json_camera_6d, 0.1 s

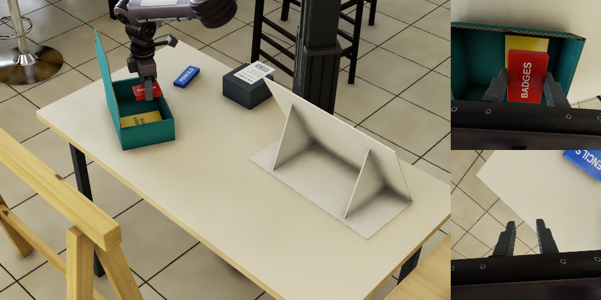R -222 -430 2205, -1 76 65, 13 64 -76, 30. L -228 -172 1924, 0 77 64, 32 61 -73, 49. Base. Camera 1240, 0 -76 -65
{"right": {"position": [-0.222, -0.430, 2.205], "rotation": [0.992, -0.078, 0.102, 0.128, 0.643, -0.755], "gripper": 0.030}, "left": {"position": [-0.228, -0.172, 1.924], "rotation": [0.948, -0.202, 0.245, 0.318, 0.611, -0.725], "gripper": 0.049}, "base": [0.000, 0.000, 0.000]}

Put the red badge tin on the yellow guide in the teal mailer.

{"right": {"position": [-0.223, -0.430, 2.205], "rotation": [0.992, -0.078, 0.100, 0.126, 0.646, -0.753], "gripper": 0.030}, "left": {"position": [-0.229, -0.171, 1.924], "rotation": [0.948, -0.202, 0.245, 0.317, 0.614, -0.723], "gripper": 0.044}, "base": [-0.002, 0.002, 0.002]}
